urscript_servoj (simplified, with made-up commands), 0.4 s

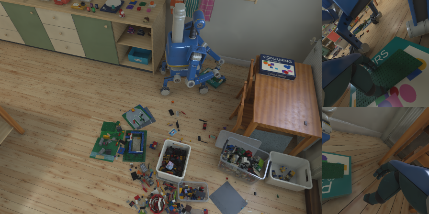R joints -13 16 -12 122 9 -68 18, 434 -190 181, 0 12 -99, 100 0 0, 60, tips 15 9 124, 21 84 125, 4 84 125. L joints 33 17 -53 63 76 -79 -104, 412 23 61, 0 0 -100, 74 67 -1, 62, tips 14 -10 124, 21 -86 125, 4 -89 125. Torso joints 43. Base. Camera -421 -1990 2138, 4 59 -80, 100 -6 1
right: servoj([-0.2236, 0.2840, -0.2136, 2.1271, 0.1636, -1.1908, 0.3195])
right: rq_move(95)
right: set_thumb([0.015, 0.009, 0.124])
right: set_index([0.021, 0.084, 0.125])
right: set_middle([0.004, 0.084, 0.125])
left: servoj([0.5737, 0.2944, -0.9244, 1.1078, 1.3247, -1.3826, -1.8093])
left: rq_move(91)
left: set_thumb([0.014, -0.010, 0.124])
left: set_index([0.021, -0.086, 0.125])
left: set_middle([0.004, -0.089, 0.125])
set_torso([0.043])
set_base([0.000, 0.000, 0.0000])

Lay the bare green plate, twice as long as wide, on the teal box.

right: servoj([-0.2229, 0.2839, -0.2135, 2.1265, 0.1640, -1.1917, 0.3195])
right: set_thumb([0.016, 0.009, 0.124])
right: set_middle([0.004, 0.085, 0.125])
left: servoj([0.5743, 0.2880, -0.9277, 1.0926, 1.3199, -1.3759, -1.8169])
left: rq_move(42)
left: set_thumb([0.015, 0.002, 0.124])
left: set_index([0.021, -0.095, 0.125])
left: set_middle([0.004, -0.096, 0.125])
set_base([0.000, 0.000, 0.0001])
